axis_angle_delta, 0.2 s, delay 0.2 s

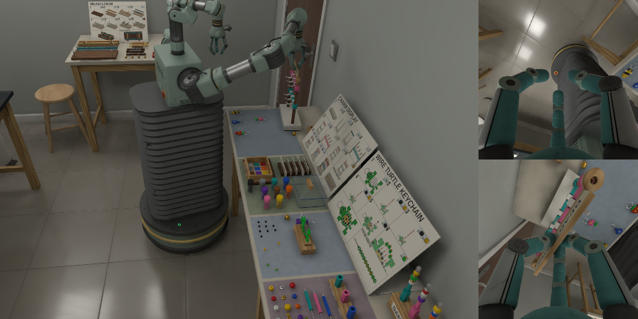R 575 -158 1106, 8 -4 -100, -94 34 -9, 3, tips 0 -13 147, 6 5 145, -5 5 146. L 328 318 1036, 0 0 -100, 76 -65 0, 32, tips 0 24 146, 21 -12 147, -21 -12 147. Base. Camera -349 -1696 1867, 31 73 -61, 93 -36 3

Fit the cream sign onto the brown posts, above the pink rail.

right position: 0.0 -0.1 -1.1; gripper: 0.0; thumb: 0.0 1.5 -0.8; index: -1.2 -0.9 -0.9; middle: 1.4 -1.0 -1.0
left position: 0.0 0.0 0.0; rotation: -0.96 -0.15 0.25 0.1; thumb: 0.0 0.0 0.0; index: 0.0 0.0 0.0; middle: 0.0 0.0 0.0
base: 0.0 0.0 0.0
